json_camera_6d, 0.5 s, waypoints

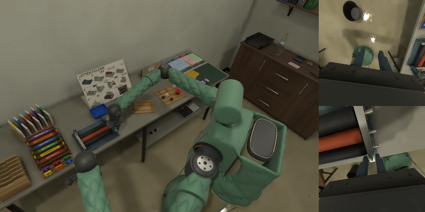R -316 173 1425, -9 69 72, 76 -42 49, 22. L -309 364 921, -8 69 72, -41 -68 61, 38. Base. Camera 2052, 9 -68 -72
{"right": {"position": [-0.316, 0.173, 1.425], "rotation": [-0.644, -0.592, 0.485, 0.760, -0.423, 0.493], "gripper": 0.022}, "left": {"position": [-0.309, 0.364, 0.921], "rotation": [-0.910, 0.242, -0.336, -0.406, -0.682, 0.608], "gripper": 0.038}, "base": [0.000, 0.000, 0.000]}

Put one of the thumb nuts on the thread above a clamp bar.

{"right": {"position": [-0.300, 0.132, 1.404], "rotation": [-0.657, -0.584, 0.477, 0.749, -0.433, 0.502], "gripper": 0.022}, "left": {"position": [-0.309, 0.364, 0.921], "rotation": [-0.910, 0.242, -0.336, -0.406, -0.682, 0.608], "gripper": 0.038}, "base": [0.000, 0.000, 0.000]}
